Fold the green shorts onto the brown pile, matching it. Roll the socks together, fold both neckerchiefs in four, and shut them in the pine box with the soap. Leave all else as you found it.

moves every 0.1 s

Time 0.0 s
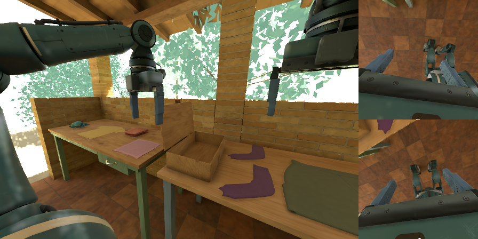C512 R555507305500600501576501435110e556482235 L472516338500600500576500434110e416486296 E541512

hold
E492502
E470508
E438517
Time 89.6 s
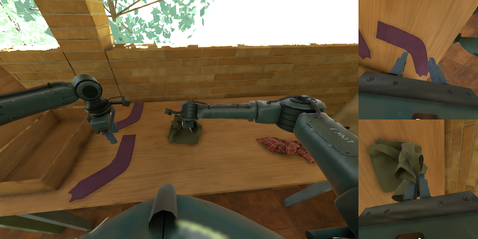C542 R502605376494573568493432573008e576549316 L431592332500600500527500404049e377536279 E495542

R503527471494500500500
R502527471495500499500
R502528471495500499500
R503528471495500500500
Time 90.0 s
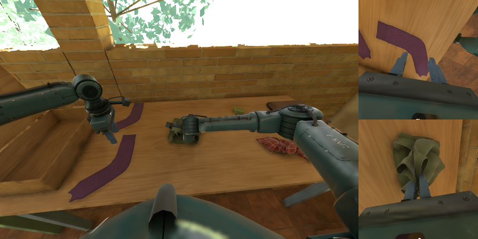C542 R503617363494578562492438578008e578555315 L431592332500600500527500404049e377536279 E495542

R503527471495500500500e503511496
R503526471495500499500e501511496
R502525470495500499500e501511496
R503523468495500500500
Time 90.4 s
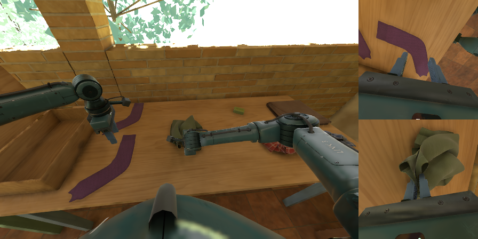C542 R505629351495583556492444582008e579561313 L431592332500600500527500404049e377536279 E495542

R503521468495500500500
R503518469495500499500
R502514472496500499500
R502509479
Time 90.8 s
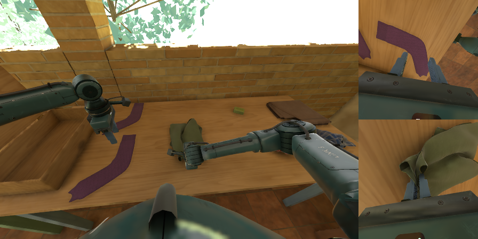C542 R506636338495586551492449585008e580566310 L431592332500600500527500404049e377536279 E495542

R502506485498500500500
R501503492
hold
hold
hold
R500500500
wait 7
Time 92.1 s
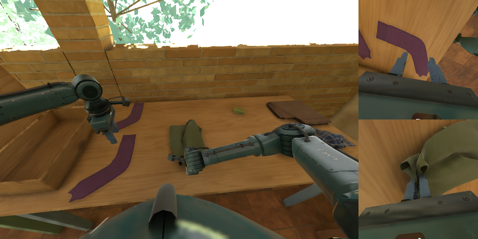C542 R506638334495587550492450586008e581567309 L431592332500600500527500404049e377536279 E495542

R500500498500500500510
R500499496500500500515
R500499495
R501499496500500500511
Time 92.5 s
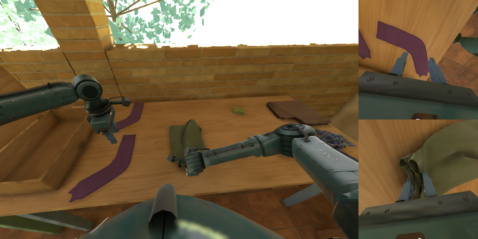C542 R506638333495587550492450586023e581567309 L431592332500600500527500404049e377536279 E495542

R501499496
R501499496500500500514
R500499495
R500499496
